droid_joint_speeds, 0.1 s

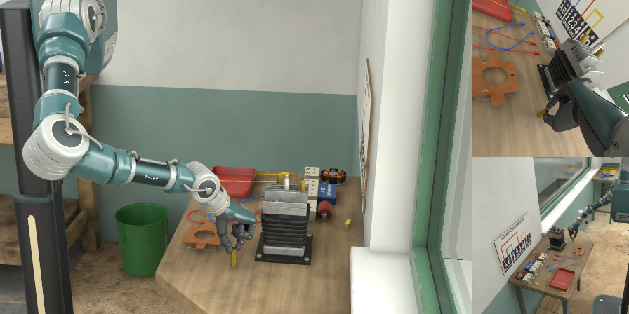R joints 7 60 -43 103 55 -31 -8, 418 -222 51, 0 1 -100, 77 64 1, 2, tips 15 35 123, 16 59 125, 6 45 63, -10 42 56, -22 41 51. Torso joints 876. Base. Camera 474 -1678 829, -3 93 -36, 100 4 0

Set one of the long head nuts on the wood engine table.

[0.02, -0.03, -0.02, -0.05, 0.01, 0.01, -0.04, 1.00, 0.000, 0.000, 0.000, 0.000, 0.000, 0.000, 0.000, 0.000, 0.000, 0.000, 0.000, 0.000, 0.000, 0.000, 0.000, -0.001, 0.000, 0.000, 0.00]
